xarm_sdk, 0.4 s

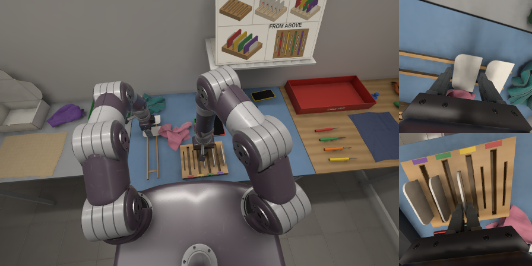R 365 -37 862, 1 0 -100, -7 100 0, 12. L 517 243 837, 0 0 -100, 100 10 0, 63. Base. Head -3 60. Camera 10 -2 1668, 49 -3 -87, -5 -100 0
right.set_servo_cartesian([364.9, -37.2, 861.9, 179.9, 0.6, -176.0])
right.set_gripper_position(107)
left.set_servo_cartesian([516.8, 243.0, 837.3, 179.9, -0.1, 95.5])
left.set_gripper_position(568)
base.move(0.0, 0.0, 0.0)
head.move(-2.9, 60.2)

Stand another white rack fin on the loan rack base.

right.set_servo_cartesian([365.0, -37.0, 861.7, 179.9, 0.6, -176.0])
left.set_servo_cartesian([516.7, 242.5, 827.4, 179.8, -0.1, 95.5])
head.move(-3.0, 60.1)
